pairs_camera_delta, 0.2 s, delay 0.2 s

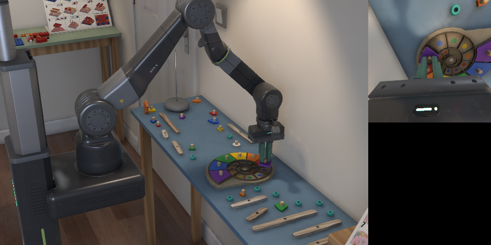R 273 119 1851, 2 90 44, -96 14 -23, 11. Base. Camera 981, -2 -90 -44

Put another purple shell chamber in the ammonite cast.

position x=+0 y=+4 z=+2 grip=-11 | base forward=+0 left=+0 turn_left=+0.0
